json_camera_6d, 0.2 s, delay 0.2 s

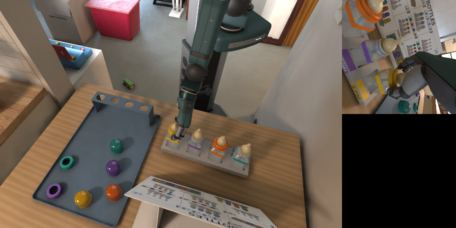R 19 60 812, -38 55 74, -3 79 -61, 50, tips 15 15 124, 22 81 125, 4 81 125. Base. Camera 812, 2 -60 -80
{"arm": {"position": [0.019, 0.060, 0.812], "rotation": [0.923, 0.257, 0.287, -0.031, 0.793, -0.609], "gripper": 0.050, "thumb": [0.015, 0.015, 0.124], "index": [0.022, 0.081, 0.125], "middle": [0.004, 0.081, 0.125]}, "base": [0.000, 0.000, 0.000]}

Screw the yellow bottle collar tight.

{"arm": {"position": [0.016, 0.059, 0.811], "rotation": [0.715, 0.444, -0.540, -0.692, 0.563, -0.453], "gripper": 0.033, "thumb": [0.016, 0.027, 0.123], "index": [0.021, 0.071, 0.125], "middle": [0.004, 0.077, 0.124]}, "base": [0.000, 0.000, 0.000]}
